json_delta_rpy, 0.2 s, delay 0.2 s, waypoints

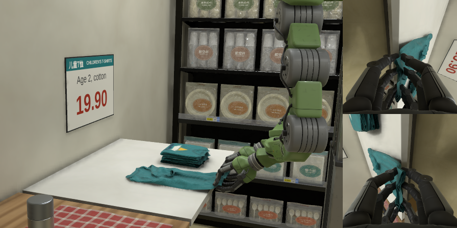R 306 -57 32, 77 13 -62, -63 0 -78, 0, tips 19 -8 148, 18 8 148, -18 8 148, -18 -9 148. L 306 52 32, 77 -12 -62, 63 1 78, 0, tips 19 7 148, 18 -9 148, -18 -7 149, -18 10 149. Base. Camera 55 1399 544, 30 -93 -19, -95 -32 3

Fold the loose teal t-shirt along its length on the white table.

{"right": {"position": {"x": -14.1, "y": 1.6, "z": 17.2}, "rotation": {"roll": -0.1, "pitch": 3.7, "yaw": 0.0}, "thumb": {"thumb_x": 0.0, "thumb_y": 18.1, "thumb_z": -9.0}, "index": {"index_x": 0.0, "index_y": -24.8, "index_z": -13.1}, "middle": {"middle_x": 0.0, "middle_y": -23.9, "middle_z": -13.1}, "ring": {"ring_x": 0.0, "ring_y": 23.3, "ring_z": -12.6}}, "left": {"position": {"x": -14.0, "y": 2.5, "z": 17.1}, "rotation": {"roll": 0.2, "pitch": 3.8, "yaw": 0.0}, "thumb": {"thumb_x": 0.0, "thumb_y": -18.0, "thumb_z": -9.1}, "index": {"index_x": 0.0, "index_y": 25.9, "index_z": -12.9}, "middle": {"middle_x": 0.0, "middle_y": 26.5, "middle_z": -14.0}, "ring": {"ring_x": 0.0, "ring_y": -27.0, "ring_z": -14.0}}, "base": {"forward": 0.2, "left": 0.1, "turn_left": 0.0}}
